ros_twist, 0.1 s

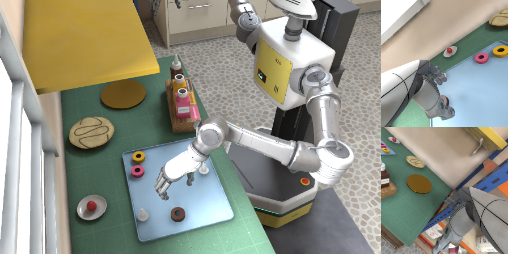R 407 -418 1065, 0 0 -100, 100 0 0, 104, tips 9 -10 133, 25 112 135, 7 113 135, -11 113 131. L 717 340 907, 0 -1 -100, -100 5 0, 67, tips 12 -9 134, 24 -92 136, 7 -92 136, -11 -93 131. Base. Camera 960 938 1815, -31 -63 -71, -90 44 0

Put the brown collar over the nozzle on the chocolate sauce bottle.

right_twist: {linear: {x: 0.000, y: 0.000, z: 0.000}, angular: {x: 0.00, y: 0.00, z: 0.00}}
right_gripper: {position: 0.104}
right_thumb: {thumb_x: 0.000, thumb_y: 0.000, thumb_z: 0.000}
right_index: {index_x: 0.000, index_y: 0.000, index_z: 0.000}
right_middle: {middle_x: 0.000, middle_y: 0.000, middle_z: 0.000}
right_ring: {ring_x: 0.000, ring_y: 0.000, ring_z: 0.000}
left_twist: {linear: {x: 0.064, y: 0.140, z: -0.060}, angular: {x: -0.06, y: 0.04, z: 0.26}}
left_gripper: {position: 0.067}
left_thumb: {thumb_x: 0.000, thumb_y: 0.000, thumb_z: 0.000}
left_index: {index_x: 0.000, index_y: 0.000, index_z: 0.000}
left_middle: {middle_x: 0.000, middle_y: 0.000, middle_z: 0.000}
left_ring: {ring_x: 0.000, ring_y: 0.000, ring_z: 0.000}
cmd_vel: {linear: {x: 0.000, y: 0.000}, angular: {z: 0.00}}
